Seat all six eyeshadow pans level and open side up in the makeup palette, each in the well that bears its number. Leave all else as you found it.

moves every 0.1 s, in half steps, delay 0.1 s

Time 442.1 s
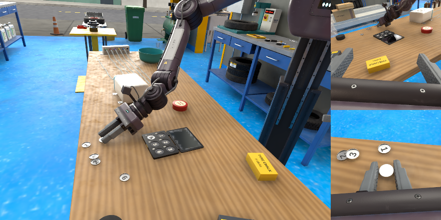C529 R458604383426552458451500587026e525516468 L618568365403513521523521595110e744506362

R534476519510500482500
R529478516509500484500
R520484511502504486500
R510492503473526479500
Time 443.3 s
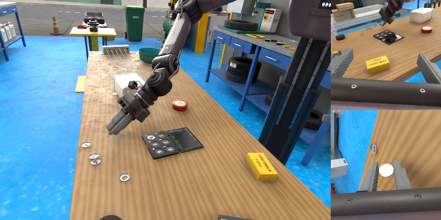C529 R465600387434565462547575546025e526513479 L618568365403513521523521595110e744506362

R502498501431566461500
R502498501431566461500
R502498501432566463500
R502498501432566463500
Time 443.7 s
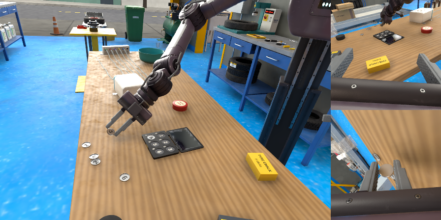C529 R465600387433564462574562475025e531520481 L618568365403513521523521595110e744506362

R501498503431566461500
R501498503433564462500
R502500501438560465500e542544494
R502510501461538479500
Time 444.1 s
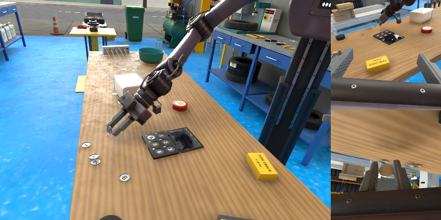C529 R465600387434565462558513420025e540530482 L618568365403513521523521595110e744506362

R502520501
R502520501
R500514500
R502508501
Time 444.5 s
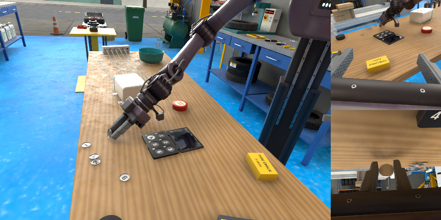C529 R465604387433564462549500413025e544534480 L618568365403513521523521595110e744507362

R501504503500500500511
hold
hold
R502498501
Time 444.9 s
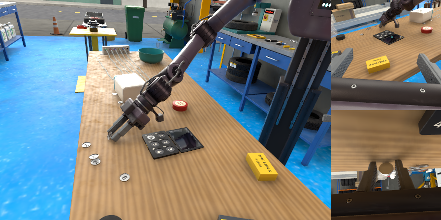C529 R465605387433564462549500413036e544534479 L618568365403513521523521595110e744507362

R502496501
R502488501
R501478503
R501474503
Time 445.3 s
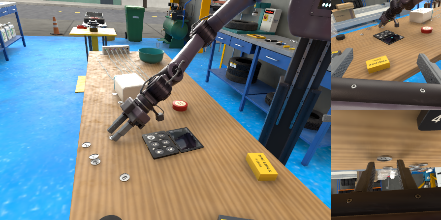C529 R465603387433564462549501413036e544534480 L618568365403513521523521595110e744507362

R502474501503496503500
R502484501528472517500
R502494501555446530500
R500498500566436536500
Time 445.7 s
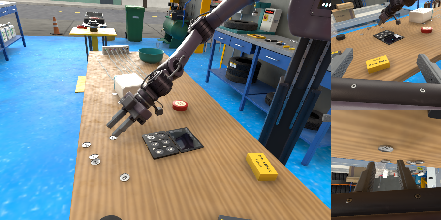C529 R465600387433564462561518423036e542531482 L618568365403513521523521595110e744507362

R499498502567434538500
R501498503569434539500
R502496501569434539500
R502498501567434538500
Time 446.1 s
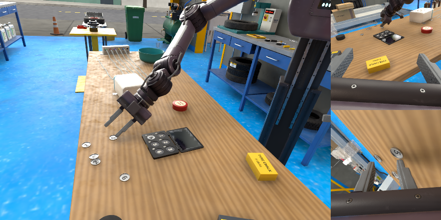C529 R465600387433564462573565481036e532521481 L618568365403513521523521595110e744507362

R502498501567434538500
R502498501567436538500
R502498501567434538500
R501498503567434538500
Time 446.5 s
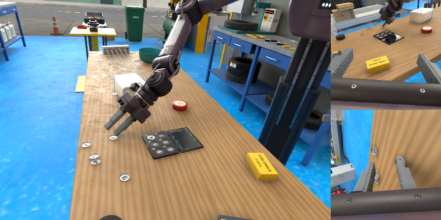C529 R465600387433564462543575550036e527514479 L618568365403513521523521595110e744507362

R501498503569434539500
R504498501569434539500
R504498501567434538500
R502496501567436538500
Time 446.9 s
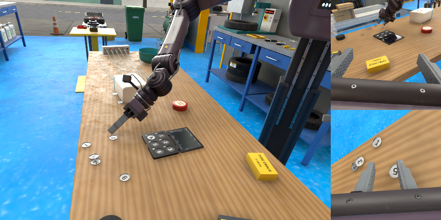C529 R465600387433564462487540591036e524509477 L618568365403513521523521595110e744507362

R502498501565440533500
R501502498544460512500
R498504499522486490500
R496504499514498477500
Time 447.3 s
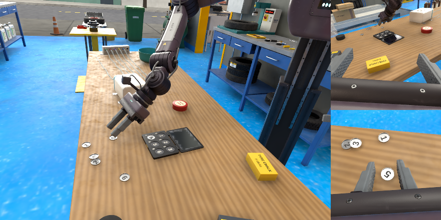C529 R464600387436568464450500587036e522506474 L618568365403513521523521595110e744507362

R498504499512500475500
R500502500510500482500
R502502501506502489500
R502498501504502495500
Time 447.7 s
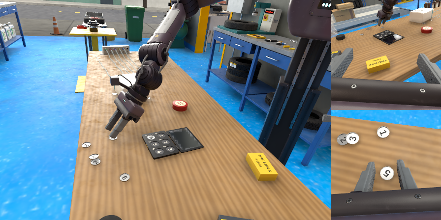C529 R464601386448580470450500587036e521506471 L618568365403513521523521595110e744507362

hold
hold
hold
R505506504
R507514504
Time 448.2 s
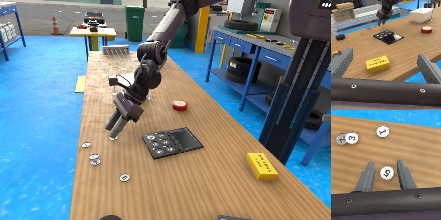C529 R464601386448581471451500587036e521507470 L618568365403513521523521595110e744507362

R505516504
R503512503
R503508503
R502504501
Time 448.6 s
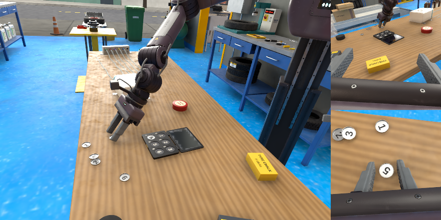C529 R465605387449581472451500587036e522508470 L618568365403513521523521595110e744507362

hold
hold
R502498501500500500487
hold
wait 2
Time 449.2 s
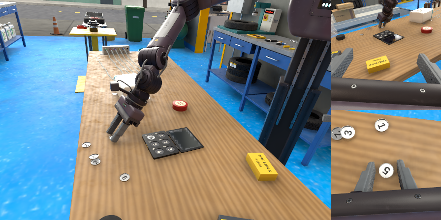C529 R464606387449581472451499587036e522509469 L618568365403513521523521595110e744507362

hold
hold
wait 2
R511480499500496500500
R524464497500494500500
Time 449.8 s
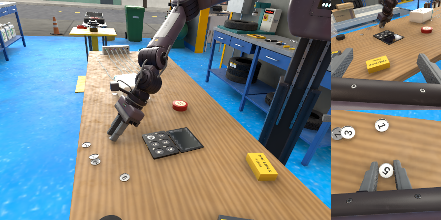C529 R464606387449581472451499587026e522509469 L618568365403513521523521595110e744507362

R549466493500490500500
R578480487500488500500
R594490482500488500500
R598496481500486500500
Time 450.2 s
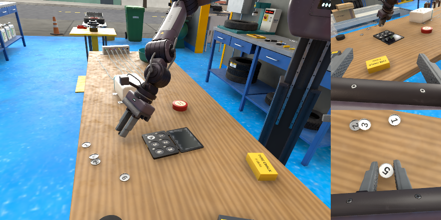C529 R475600385451581468445500583026e521504474 L618568365403513521523521595110e744507362

R596502483500486500500
R583504485500488500500
R559512487500490500500
R535516495
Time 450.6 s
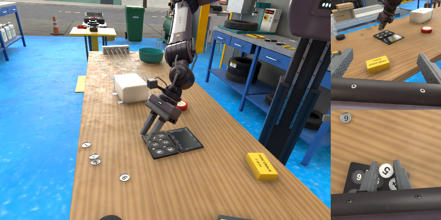C529 R495600381454581463437499578026e521505475 L618568365403513521523521595110e744507362

R515510499498498499500
hold
hold
hold
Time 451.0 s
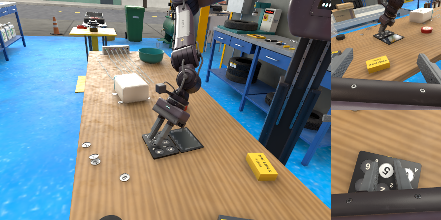C529 R499602380455581462435500576026e522506475 L618568365403513521523521595110e744507362

R501502503
R502504501
R502504501
R502504501500500500504
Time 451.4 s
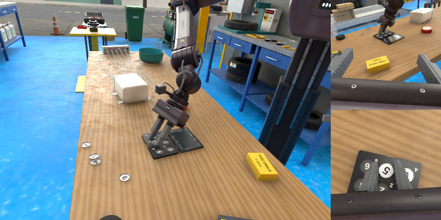C529 R499603380455581462435500576026e522507475 L618568365403513521523521595110e744507362

hold
hold
hold
hold
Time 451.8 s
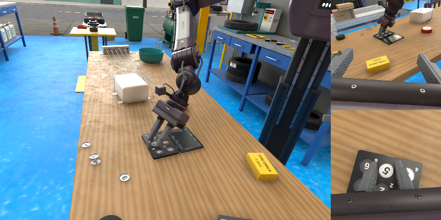C529 R499604380455581462435500576030e522507474 L618568365403513521523521595110e744507362

hold
R499490502
R499482497500498500507
R490476480
R479476460500498500500e495504471
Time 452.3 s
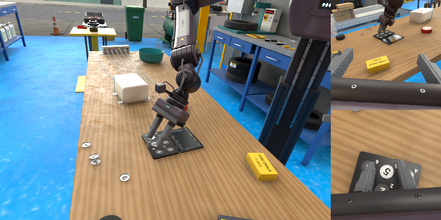C529 R499601379456581462434500575037e522506475 L618568365403513521523521595110e744507362

R469484440499496502500
R461494425499494502500
R457498417499494502500
R456496414497494501500
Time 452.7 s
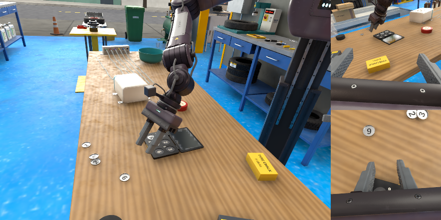C529 R491599365456581460432500573037e522509466 L618568365403513521523521595110e744507362

R460498422497494501500
R465500432499494502500
R475506452499496502500
R486510472
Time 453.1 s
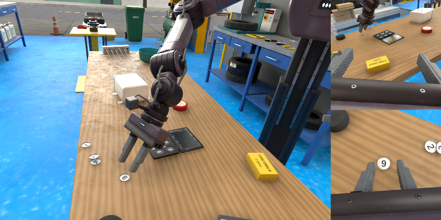C529 R483600348458580457429500570037e524514450 L618568365403513521523521595110e744507362

R495508490498498499500
hold
hold
hold
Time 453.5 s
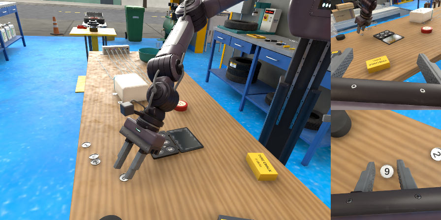C529 R481601345458580456428500569037e526515446 L618568365403513521523521595110e744507362

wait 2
R500506500
R499514502
R501516503
R501514503
